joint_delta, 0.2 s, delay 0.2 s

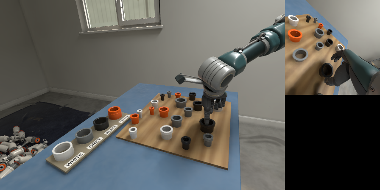R joints 56 100 -74 136 58 -103 140, 277 -438 74, -1 0 -100, -20 -98 0, 66, tips 15 6 125, 24 87 125, 6 87 125, -10 40 66, -21 39 60. Torso joints 634. Base. Camera 376 124 406, 23 -89 -40, -97 -22 -9

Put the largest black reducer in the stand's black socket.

R473481473489468526528494t500505500i500494500m500494500r500500500l500500500 B500500500
